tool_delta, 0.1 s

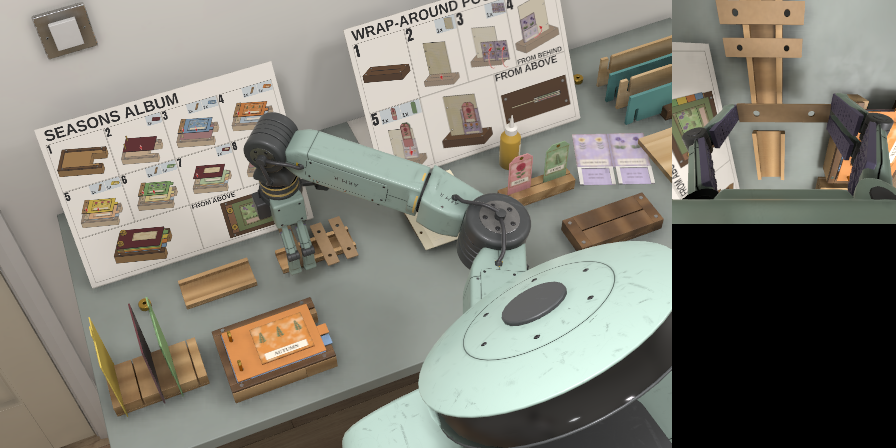R -190 1258 1039, 0 100 1, 35 1 -94, 100. Base. Camera 1337, -7 76 65, 100 9 0

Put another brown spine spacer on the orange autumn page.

R473527471499500500491
